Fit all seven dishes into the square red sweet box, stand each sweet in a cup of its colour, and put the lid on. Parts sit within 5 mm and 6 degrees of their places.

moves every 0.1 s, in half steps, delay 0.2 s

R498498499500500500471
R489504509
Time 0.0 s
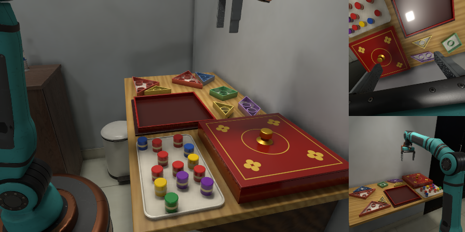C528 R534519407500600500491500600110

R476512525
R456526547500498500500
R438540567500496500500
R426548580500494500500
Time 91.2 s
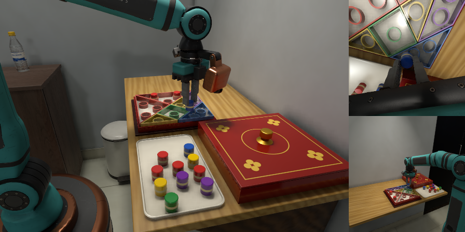C528 R513574412499600499574501567026

R519504522
R506502509
hold
hold
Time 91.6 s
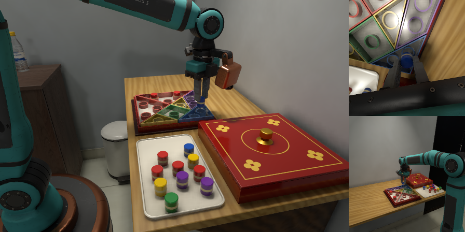C528 R522575420499600500574501567026

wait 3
R497496498
hold
hold
R498498499
hold
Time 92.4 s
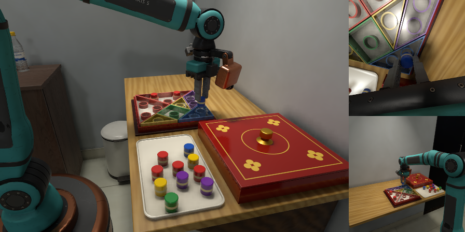C528 R522575421500600500574500567026

hold
R498512499
R501524498
R501532498
R498532499
R498526499
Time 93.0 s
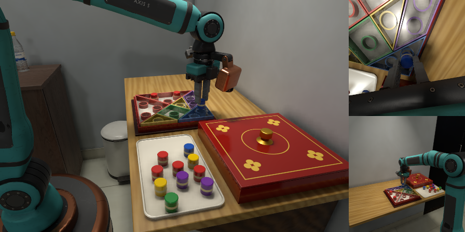C528 R522579420499600500574501567026

R498522499
R498512499
R498506499500500500510
R497498501501500498507
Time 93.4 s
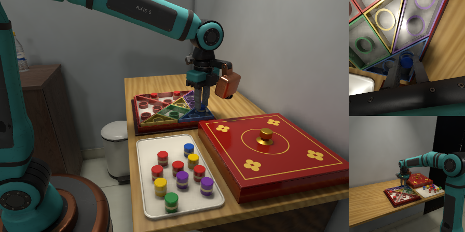C528 R522584420499600500574500567026

hold
hold
R498498499
hold
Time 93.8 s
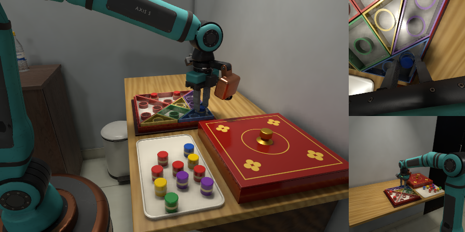C528 R522584421500600500574500567033

hold
R498480496
R495462487
R486456457
R480464423
R473478397
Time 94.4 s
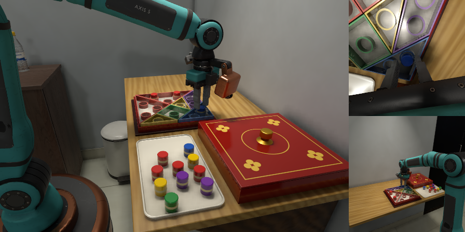C528 R522580419500600500574500567033

R471490386
R470496383
R470498383
R470498383
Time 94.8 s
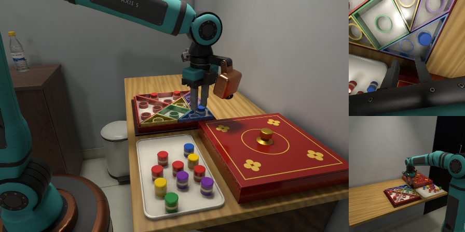C528 R517577401500600501574499567033

R469498382497500501500
R469500385
R473504394
R478508418
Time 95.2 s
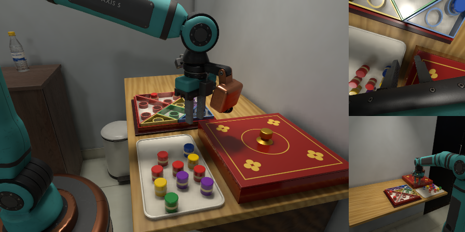C528 R512577380500600501574500567033

R485512444
R491510470
hold
hold
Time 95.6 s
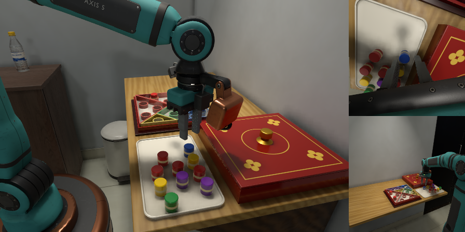C528 R509578367500600500574500567033

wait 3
R499498502
hold
R499498502
R499498502
hold
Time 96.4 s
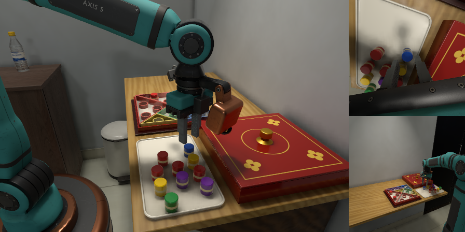C528 R509579366500600500574500567033

hold
R497514501
R499528502
R499536502
R499530502
R497518501
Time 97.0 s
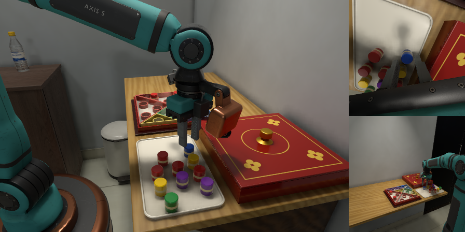C528 R509583366500600500574500567033

hold
hold
R497498501500500500490
hold
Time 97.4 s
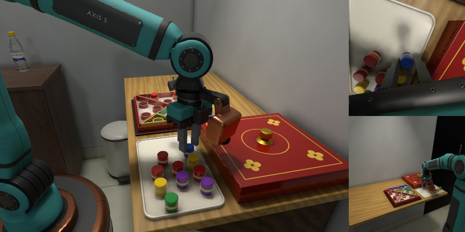C528 R509586366500600500574500567033

hold
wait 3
R501476503
R500452510
R504428534
